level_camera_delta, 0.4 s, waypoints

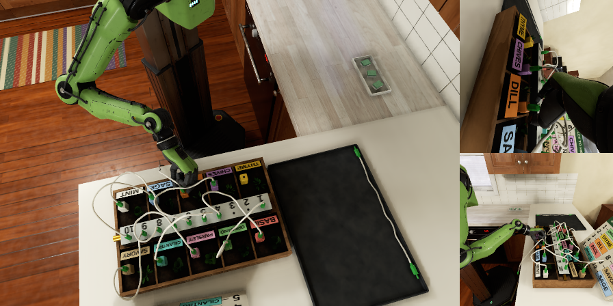R -172 894 310, -22 75 -63, 92 -6 -39, 17, tips 15 24 124, 15 70 125, 7 43 70, -10 40 66. Base. Camera 1934, -2 90 43, 100 2 0

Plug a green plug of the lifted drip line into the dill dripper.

R501498502500500500498t501500500i500499500m499500503r500500503 B500500500
